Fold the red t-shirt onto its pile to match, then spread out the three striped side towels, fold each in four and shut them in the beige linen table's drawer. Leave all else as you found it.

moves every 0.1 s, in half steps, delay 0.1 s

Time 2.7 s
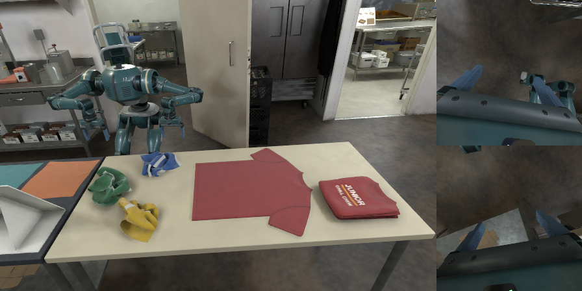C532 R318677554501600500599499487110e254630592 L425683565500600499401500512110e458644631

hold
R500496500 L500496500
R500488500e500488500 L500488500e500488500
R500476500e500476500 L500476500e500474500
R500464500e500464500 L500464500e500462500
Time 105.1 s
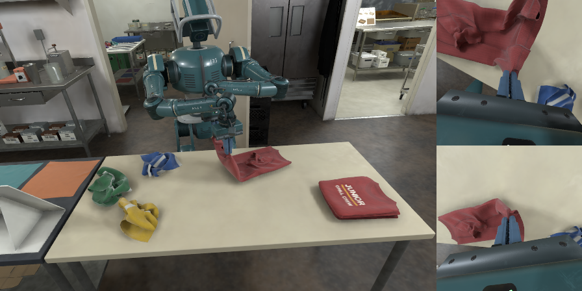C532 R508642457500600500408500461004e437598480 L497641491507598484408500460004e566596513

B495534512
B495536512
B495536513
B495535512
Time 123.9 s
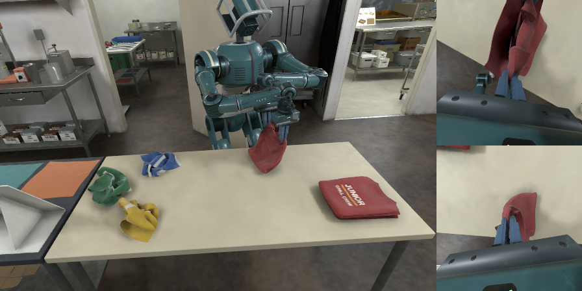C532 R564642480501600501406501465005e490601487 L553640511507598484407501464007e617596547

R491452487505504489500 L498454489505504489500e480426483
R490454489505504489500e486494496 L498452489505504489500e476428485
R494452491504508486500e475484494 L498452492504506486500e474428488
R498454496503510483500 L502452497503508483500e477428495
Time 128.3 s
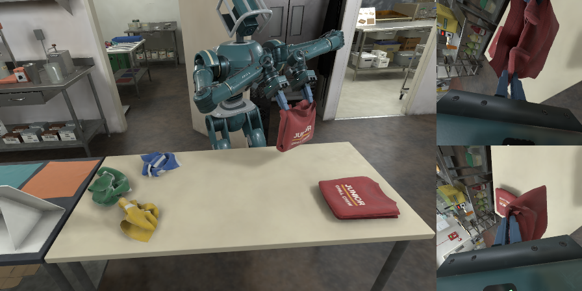C532 R566610481533574442467567566004e483596485 L595609497519573434462567563007e644561578

L500500500500500500500
hold
hold
hold
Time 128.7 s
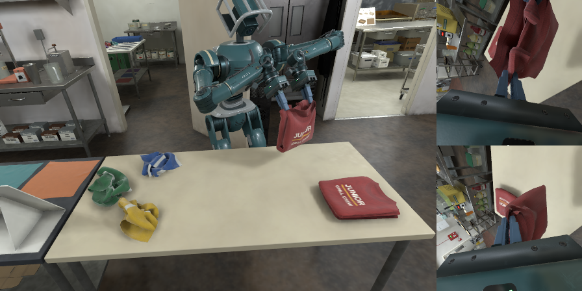C532 R566610481533574442467567566004e483596485 L595609497519573434461567563007e644561578

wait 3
B500503499
B500506497
B500508496
B500510496
B500513495
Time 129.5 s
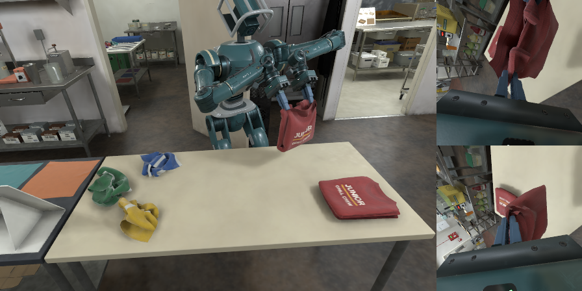C532 R567610482533574441468567567004e485596487 L597609497519573434462567564007e647561578

L500498500 B500515493
B500517492
B500520492
B500522491
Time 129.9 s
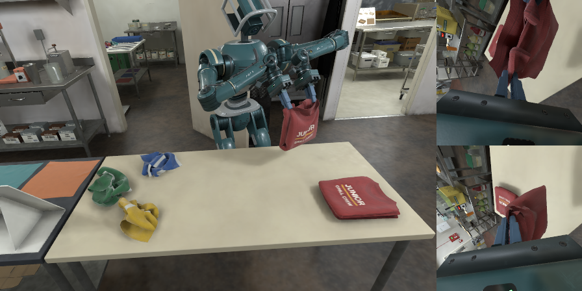C532 R571610485532574441469567567004e489596492 L601609499517573434463567565007e653561579

B500524490
B500526489
B500528488
B501529487
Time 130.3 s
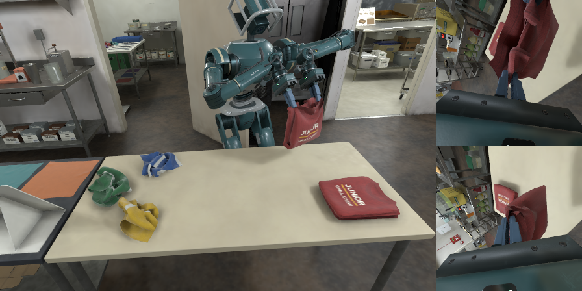C532 R577610488530574440471567568004e495596498 L607609501515573433465567566007e662561579

B501531487
B500533486
B500534485
B500535485
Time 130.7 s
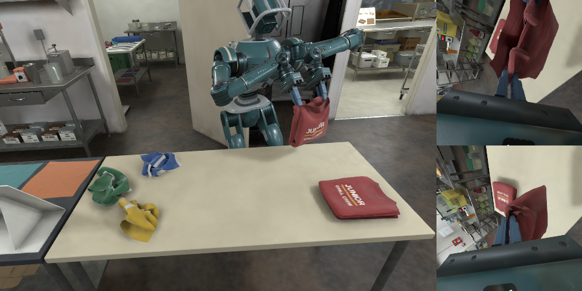C532 R584610492527574439474567569004e503596505 L615609504512573433468567567007e673561580

B501536485
B501538484
B500539483
B500539483
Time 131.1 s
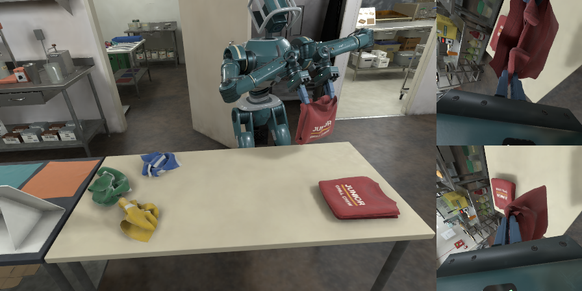C532 R594610496525574437477567571004e513596513 L625609506509573432471567568007e687561580

R499500502 B500540483
B501540483
B501541483
B501541483
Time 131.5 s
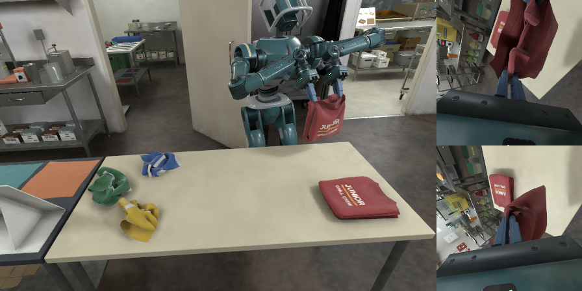C532 R604610500521574436481567572004e525596521 L635609509506573432475567570007e701561579

B500541482
B500540482
B500540483
B501540483
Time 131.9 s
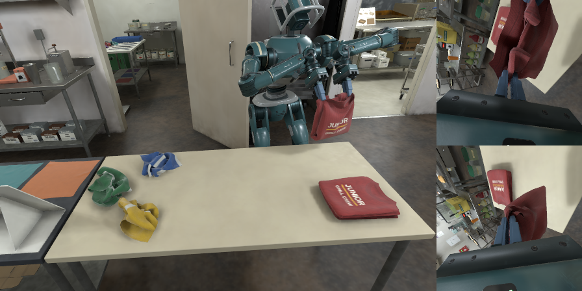C532 R615610504518574435485567573004e536596529 L648609511502573432479567571007e715561577

B501539483
B501538484
B500538484
B500537484
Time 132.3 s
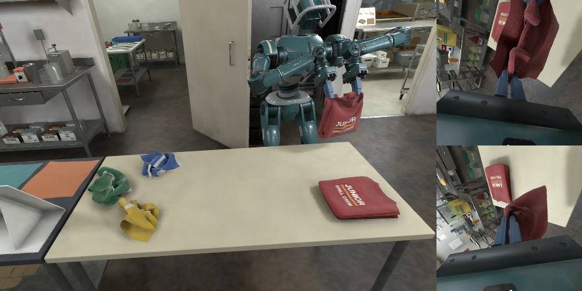C532 R624610507515574434488567573004e548596536 L657609512499573432482567572007e729561575

B500535485
B501534486
B501533486
B500531486
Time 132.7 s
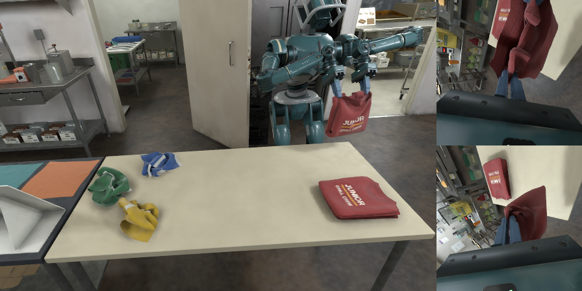C532 R633610509512574434492567574004e558596541 L666609513496573432485567573007e741561572

B500529487
B500528488
B500526489
B500524490
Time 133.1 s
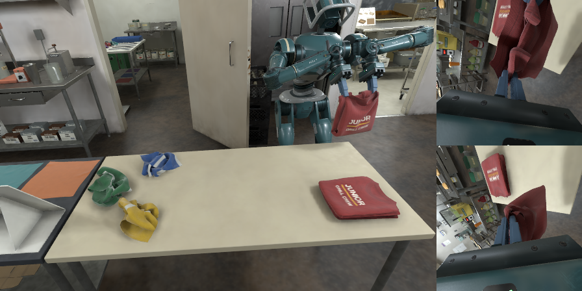C532 R642610511509574433495567574004e567596546 L675609513493573432488567573007e751561570

B500522491
B500520492
B500517493
B500515493
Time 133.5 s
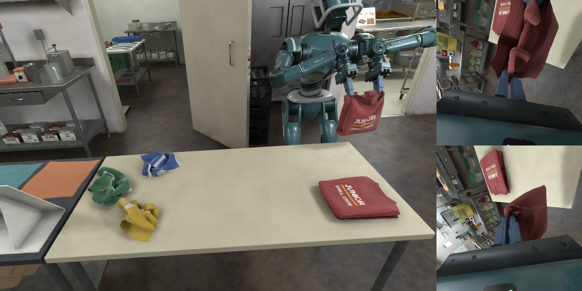C532 R648610512507574433497567574004e573596549 L681609514491573432490567574007e758561568

B500513494
B500510495
B500508497
B500505498
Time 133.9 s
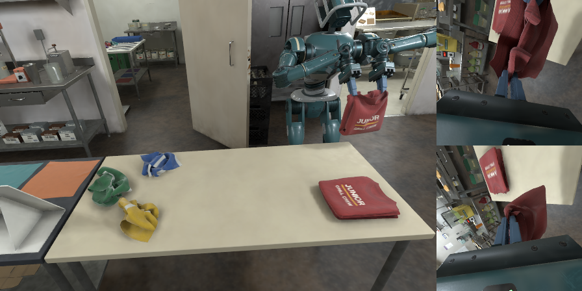C532 R650610512506574433498567574004e577596550 L683609513490573432491567574007e761561567

B500503499
hold
B500502498
B501504495
